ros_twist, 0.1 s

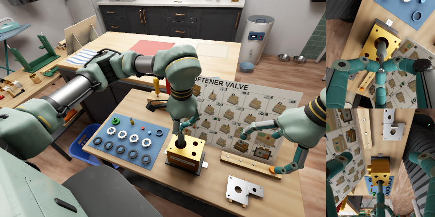R 515 -177 243, -8 27 -96, -97 20 14, 110, tips 0 -63 147, 55 31 147, -55 31 147. L 441 61 220, 0 0 -100, 22 98 0, 5, tips 0 12 132, 9 -5 132, -7 -4 132. Base. Camera 178 -125 651, 49 49 -72, 64 -76 -8

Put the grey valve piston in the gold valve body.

right_twist: {linear: {x: 0.000, y: 0.000, z: 0.000}, angular: {x: 0.00, y: 0.00, z: 0.00}}
right_gripper: {position: 0.110}
right_thumb: {thumb_x: 0.000, thumb_y: 0.000, thumb_z: 0.000}
right_index: {index_x: 0.000, index_y: 0.000, index_z: 0.000}
right_middle: {middle_x: 0.000, middle_y: 0.000, middle_z: 0.000}
left_twist: {linear: {x: -0.006, y: 0.004, z: -0.152}, angular: {x: 0.00, y: 0.00, z: 0.00}}
left_gripper: {position: 0.000}
left_thumb: {thumb_x: 0.000, thumb_y: 0.000, thumb_z: 0.000}
left_index: {index_x: 0.000, index_y: 0.000, index_z: 0.000}
left_middle: {middle_x: 0.000, middle_y: 0.000, middle_z: 0.000}
cmd_vel: {linear: {x: 0.000, y: 0.000}, angular: {z: 0.00}}
